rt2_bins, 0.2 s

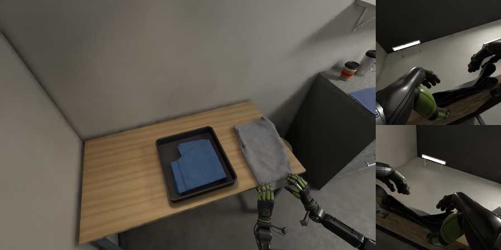R 469 -91 -1, 91 42 -3, 3 1 100, 65, tips 15 5 125, 21 84 125, 4 86 125, -12 89 122, -27 82 111. L 466 34 2, 91 -42 -3, -4 0 -100, 65, tips 15 -6 125, 21 -85 125, 4 -87 126, -13 -86 121, -28 -78 109. Base. Camera 148 519 1029, 64 -16 -75, -28 -96 -4

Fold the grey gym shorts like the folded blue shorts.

0 128 128 129 128 128 128 105 128 129 128 128 125 128 128 126 128 128 126 128 128 129 128 128 128 129 128 128 128 103 128 126 128 128 130 128 128 130 128 128 130 128 128 132 128 128 128 128
